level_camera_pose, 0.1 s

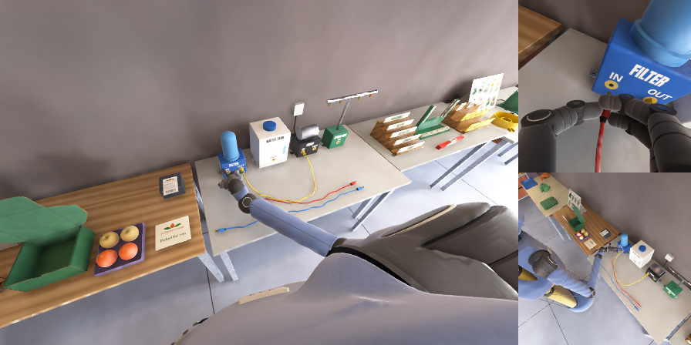R -175 832 678, -26 64 72, 82 -25 52, 0, tips 0 -15 160, 15 1 157, -15 16 163. Base. Head -24 49. Camera 889, 0 76 65, 100 0 0
R456708419474564572582475552000t500500500i500500500m500500500 B500500500 E500500

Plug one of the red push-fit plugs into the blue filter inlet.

R456708421475565572583475551000t500508495m500484491
